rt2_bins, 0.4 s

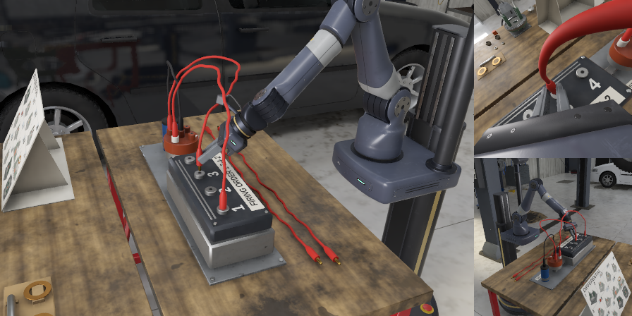R 648 16 187, 66 -31 -68, -42 -91 0, 15. Base. Camera 1002 1025 779, -36 -80 -49, -92 39 3

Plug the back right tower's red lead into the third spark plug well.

0 128 127 116 128 128 128 255 128 128 128
